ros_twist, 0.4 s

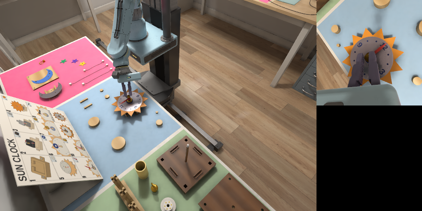R 462 488 893, 37 60 -71, 85 -52 -1, 11. Base. Camera 696 1041 1525, -36 -50 -79, -76 65 -6

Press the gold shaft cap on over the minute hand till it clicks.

twist: {linear: {x: 0.000, y: -0.001, z: -0.019}, angular: {x: 0.00, y: 0.00, z: 0.00}}
gripper: {position: 0.000}
cmd_vel: {linear: {x: 0.000, y: 0.000}, angular: {z: 0.000}}
